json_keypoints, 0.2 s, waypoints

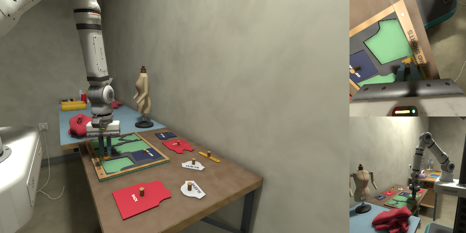R 352 259 33, 1 0 -100, -94 33 0, 12. Base. Camera 228 -401 336, 53 81 -24, 84 -55 2
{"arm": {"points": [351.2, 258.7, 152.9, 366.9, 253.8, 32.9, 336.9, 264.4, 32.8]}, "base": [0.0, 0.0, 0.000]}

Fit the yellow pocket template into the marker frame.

{"arm": {"points": [352.0, 258.6, 149.6, 362.0, 255.8, 29.6, 342.1, 262.5, 29.7]}, "base": [-0.2, 0.0, 0.000]}
